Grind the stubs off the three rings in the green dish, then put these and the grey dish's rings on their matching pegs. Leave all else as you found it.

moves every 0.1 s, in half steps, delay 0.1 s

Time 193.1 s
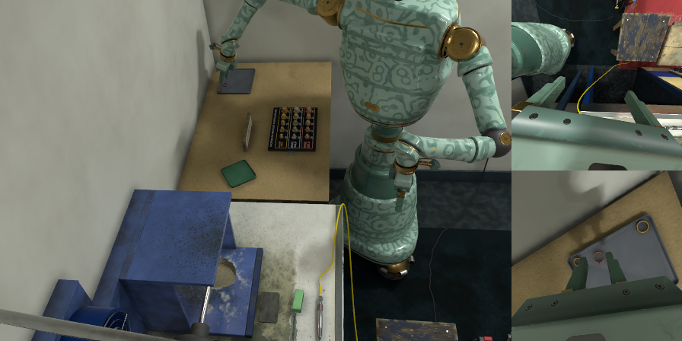C547 R430830713473596512540499591033e490721706 L588804503500600500470500405110e657765517

R499528502
R499516502
R502504501502500501466
hold
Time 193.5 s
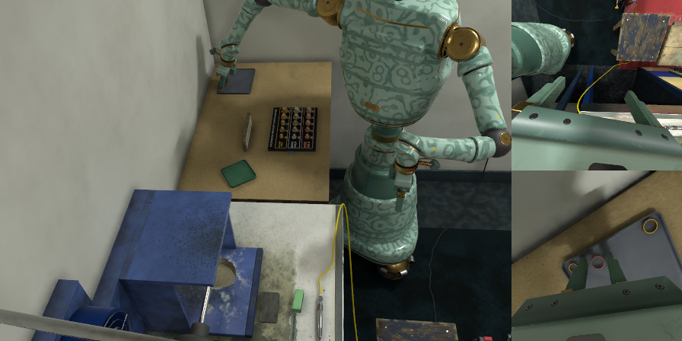C547 R430835713474596512541500591033e488724704 L588804503500600500470500405110e657765517

hold
hold
R500496500
R500480500500498500500
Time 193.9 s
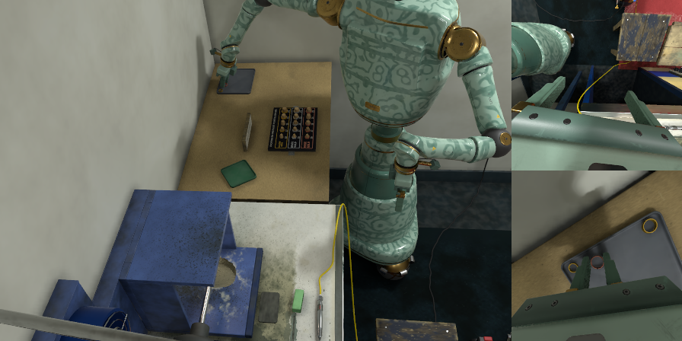C547 R430835713473596513541499591024e488724704 L588804503500600500470500405110e657765517

R502464499501492498500
R510454494506474493500
R520452487513456491500
R528460480514446487500e526472527
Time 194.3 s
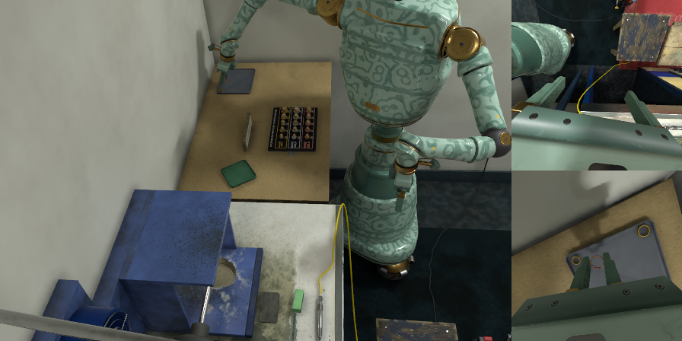C547 R432826711475596513523493597024e492716709 L588804503500600500470500405110e657765517

R536472474512440485500
R542486465510438486500
R547496463510438486500
R549500461510438484500
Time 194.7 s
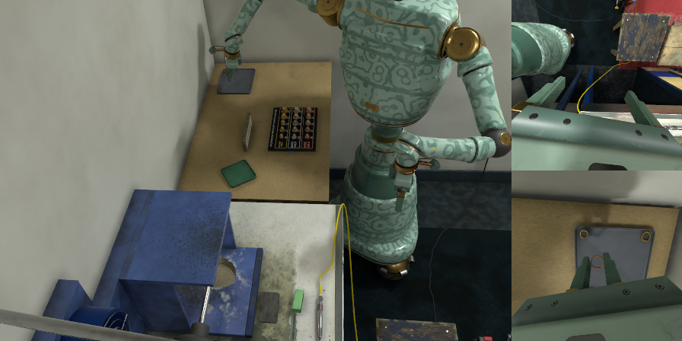C547 R440822706479597511481485597024e496713712 L588804503500600500470500405110e657765517

R552500460510438484500
R551500462510438486500
R551500462508440486500
R550500459508438484500
